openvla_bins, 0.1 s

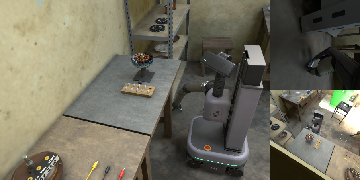R 495 210 2218, 56 66 50, 2 -62 78, 13, tips 12 21 105, 13 57 106, 6 37 56, -8 35 50. Base. Camera 1586, -11 -79 -61

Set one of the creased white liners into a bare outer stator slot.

128 120 123 129 126 136 1 128 128 128 127 129 128 128 128 128 128 128 128 128 128 128
